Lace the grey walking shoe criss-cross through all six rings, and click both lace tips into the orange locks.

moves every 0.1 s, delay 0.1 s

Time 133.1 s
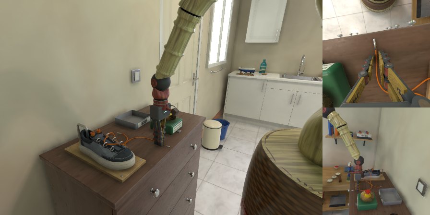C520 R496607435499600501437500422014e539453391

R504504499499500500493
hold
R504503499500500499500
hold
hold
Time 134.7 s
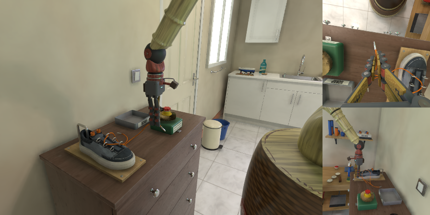C520 R489577423500600500469500405003e546434375

R471469466499471500500
R472471464500471501500
R473473462500471501500
R475476459499471500500
R477478458499471500500
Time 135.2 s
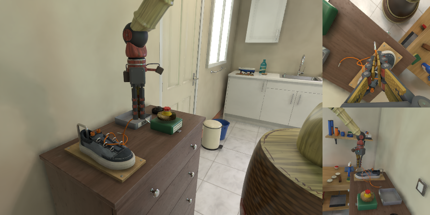C520 R476564408500600501515501401003e545428364

R477479457499471500500
R478480456499471501500
R478481456499471500500
R479480456499471500500
R478480457499471500500
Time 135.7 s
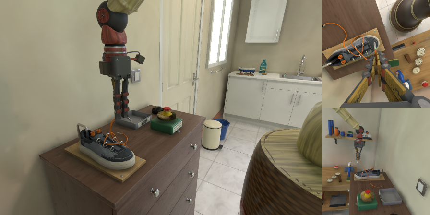C520 R463553384500600501565500424003e544425353

R478481457499471501500
R478481457499472500500
R479480457499472500500
R479480457499471500500
R479480458499471501500
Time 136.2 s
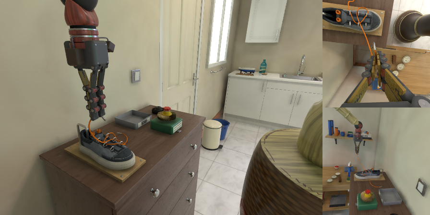C520 R452544364501600501592500461003e541423344

R478480458499471501500
R480482461499473500500
R487488474499483500500
R495492488498493501500
R501494497498499501500
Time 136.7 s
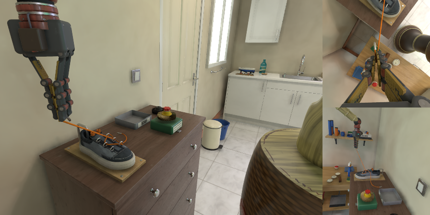C520 R441536344501600502600499509003e537424336

hold
R503497502
hold
hold
hold
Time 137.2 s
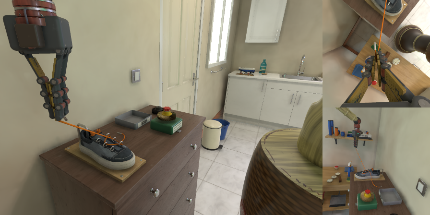C520 R441535342500600500599500512003e537424336

R492495485500489500500
R485494473500478500500
R486511481501472501500
R495532502502475502500
R505547521507484504500
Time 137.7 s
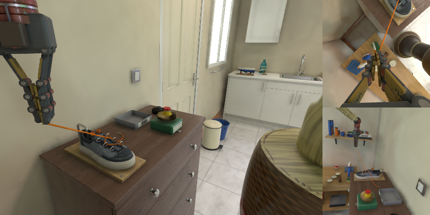C520 R436536335500600502594499535002e533426334

R511551533512493507500
R515551538516498509500
R517549538517500510500
R519545539518500510500
R523542540517500510500
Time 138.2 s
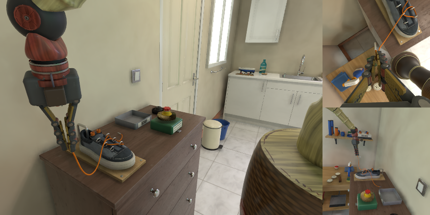C520 R440561350489597521588500548002e532431334

R529535538516500509500
R536528533515500508500
R540519527514500507500
R539513521513500507500
R529509514513500507500
